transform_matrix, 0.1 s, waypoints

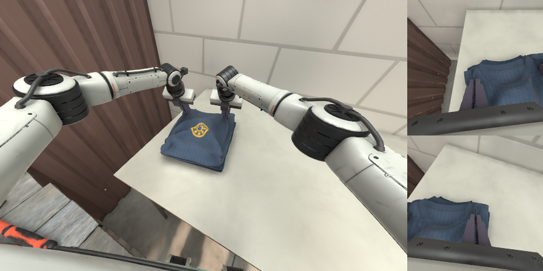R 710 -23 85, 44 -7 -89, -16 -99 0, 5. L 721 181 80, 44 -5 -90, -12 -99 0, 5. Base. Head 8 46. Camera 150 11 503, 69 10 -72, 14 -99 0
right matrix: 0.883 -0.156 0.443 0.710 -0.139 -0.988 -0.071 -0.023 0.449 0.001 -0.894 0.085; gripper: 0.005
left matrix: 0.891 -0.121 0.438 0.721 -0.109 -0.993 -0.052 0.181 0.441 -0.001 -0.898 0.080; gripper: 0.005
base: 0.000 0.000 0.000
head: 0.141 0.799

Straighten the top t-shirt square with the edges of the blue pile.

right matrix: 0.883 -0.154 0.443 0.711 -0.137 -0.988 -0.072 -0.024 0.449 0.003 -0.893 0.096; gripper: 0.004
left matrix: 0.886 -0.124 0.446 0.722 -0.114 -0.992 -0.050 0.181 0.449 -0.006 -0.894 0.090; gripper: 0.000
base: 0.000 0.000 0.001
head: 0.156 0.797
